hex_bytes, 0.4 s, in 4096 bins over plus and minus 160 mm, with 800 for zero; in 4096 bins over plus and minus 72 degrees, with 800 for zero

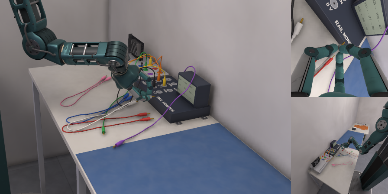R 42 595 1204, 66 70 27, 65 -36 -67, 7, tips 0 -13 152, 7 4 150, -12 7 152. Base. Camera 677, 3 45 89, 100 -6 0

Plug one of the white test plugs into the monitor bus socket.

9007AE9C48318287C1FFF800800800800800800800800800800800800
